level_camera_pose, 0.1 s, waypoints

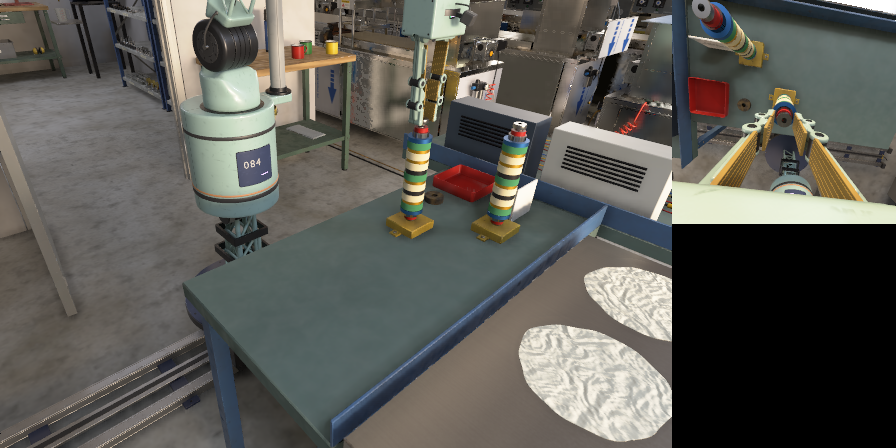R 206 298 991, 0 100 0, -74 0 -68, 38. Camera 609, 1 52 85, 100 -2 0
R551575498500600500426500432038

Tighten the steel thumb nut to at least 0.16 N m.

hold
